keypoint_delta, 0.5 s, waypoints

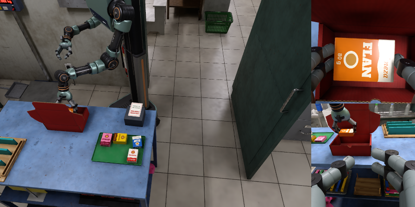R -681 1013 1297, 0 21 -98, -100 0 0, 24, tips 0 -21 146, 12 20 147, -12 20 147. L -581 1122 883, -5 90 -43, -99 0 11, 80, tips 0 51 145, 12 -47 147, -12 -47 147. Base. Camera 1248, -1 77 64, 100 2 0

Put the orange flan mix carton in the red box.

R501499499494501501503500501t500500500i500501500m500501500 L495560475515500498485500502t500492500i500506500m500506500 B500500500
